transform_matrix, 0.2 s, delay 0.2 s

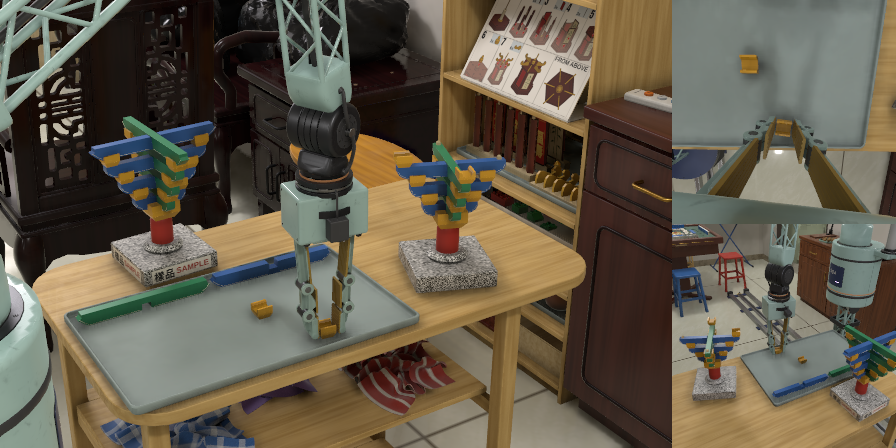R 668 292 36, 0 0 -100, 99 -12 0, 34. Base. Camera -79 -1015 923, 46 78 -43, 86 -51 -1
matrix: 0.117 0.993 -0.002 0.668 0.993 -0.117 0.002 0.292 0.001 -0.002 -1.000 0.036; gripper: 0.034
base: 0.000 0.000 0.000

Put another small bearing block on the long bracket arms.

matrix: 0.117 0.993 0.000 0.668 0.993 -0.117 0.002 0.292 0.002 0.000 -1.000 0.043; gripper: 0.000
